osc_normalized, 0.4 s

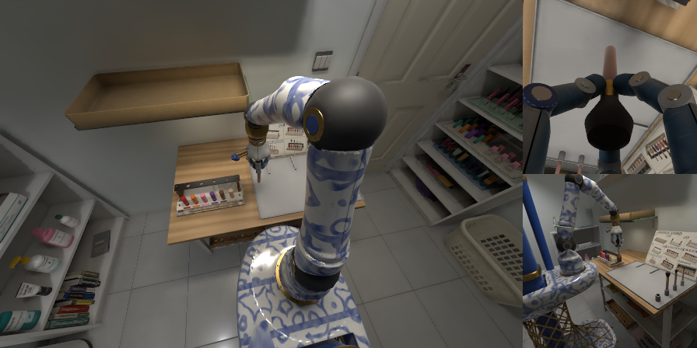R 450 60 212, 0 -1 -100, 98 -18 1, 10, tips 0 -12 146, 11 6 146, -13 7 146. Base. Head -11 54. Camera 12 137 770, 58 -12 -80, -20 -98 0

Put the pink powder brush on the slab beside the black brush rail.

[0.103, 0.570, -0.003, 0.015, 0.001, -0.002, 1.00, 0.000, 0.000, 0.000, 0.000, 0.000, 0.000, 0.000, 0.000, 0.000, 0.000, 0.000, 0.000, 0.000, 0.000]
